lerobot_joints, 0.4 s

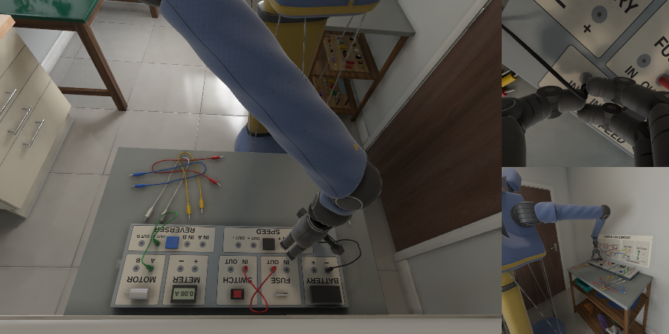R joints 93 31 -126 87 -56 4 -150, 815 -249 69, -1 0 -100, 44 -90 0, 0, tips 0 -11 158, 15 10 161, -15 2 158. Torso joints 862. Base. Camera 961 -482 793, -49 17 -86, 21 97 8
{"j1.pos": 92.7, "j2.pos": 31.4, "j3.pos": -126.0, "j4.pos": 87.0, "j5.pos": -55.9, "j6.pos": 3.9, "j7.pos": -150.0, "grip.pos": 0, "thumb_x.pos": 0.0, "thumb_y.pos": -11.0, "thumb_z.pos": 158.4, "index_x.pos": 15.2, "index_y.pos": 10.1, "index_z.pos": 160.8, "middle_x.pos": -15.2, "middle_y.pos": 1.8, "middle_z.pos": 157.7, "t1.pos": 862.2, "forward.pos": 0.0, "left.pos": 0.0, "turn_left.pos": 0.0}

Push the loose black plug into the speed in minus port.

{"j1.pos": 91.9, "j2.pos": 31.2, "j3.pos": -126.1, "j4.pos": 86.2, "j5.pos": -55.3, "j6.pos": 3.7, "j7.pos": -150.4, "grip.pos": 0, "thumb_x.pos": 0.0, "thumb_y.pos": -2.5, "thumb_z.pos": 153.1, "index_x.pos": 15.2, "index_y.pos": 0.1, "index_z.pos": 156.0, "middle_x.pos": -15.2, "middle_y.pos": -0.6, "middle_z.pos": 156.4, "t1.pos": 861.9, "forward.pos": 0.0, "left.pos": 0.0, "turn_left.pos": 0.0}
